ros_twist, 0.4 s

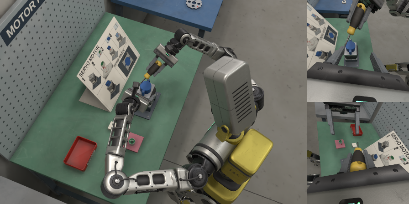R 487 -62 307, 17 80 -57, 89 13 44, 33. L 444 43 290, 20 -80 -57, -98 -16 -12, 78. Base. Camera -2 580 1442, 29 -40 -87, -77 -64 4

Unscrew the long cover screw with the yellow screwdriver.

right_twist: {linear: {x: 0.039, y: -0.019, z: 0.069}, angular: {x: -1.02, y: 0.38, z: -0.31}}
right_gripper: {position: 0.023}
left_twist: {linear: {x: 0.078, y: -0.032, z: -0.127}, angular: {x: 0.52, y: 0.02, z: 0.18}}
left_gripper: {position: 0.078}
cmd_vel: {linear: {x: 0.000, y: 0.000}, angular: {z: 0.000}}
